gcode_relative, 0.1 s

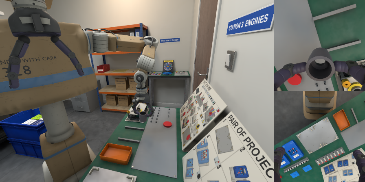R 284 10 1228, 0 0 -100, 0 100 0, 126, tips 0 -74 146, 0 74 147. L 207 395 901, 0 0 -100, -95 -32 -1, 41, tips 0 30 130, 0 -27 130. Base. Camera 674 -28 1287, -72 60 -34, 66 75 -7

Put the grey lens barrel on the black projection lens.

T2 G91 G1 X-21.7 Y13.9 Z-0.2 A0.0 B-0.1 C4.3 S26.6
